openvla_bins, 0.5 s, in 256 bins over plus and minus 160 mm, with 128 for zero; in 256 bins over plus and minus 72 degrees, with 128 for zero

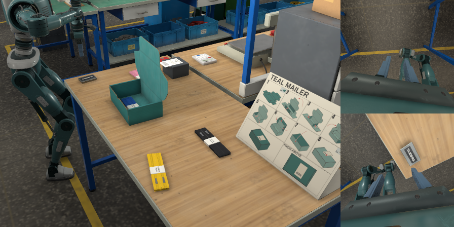R -494 -345 1885, 1 85 52, 23 51 -83, 75. L -624 -617 2332, 2 85 52, 24 50 -83, 35. Base. Camera 849, -1 -85 -53

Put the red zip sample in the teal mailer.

128 128 128 128 128 128 174 128 128 128 128 128 128 80 138 136 128
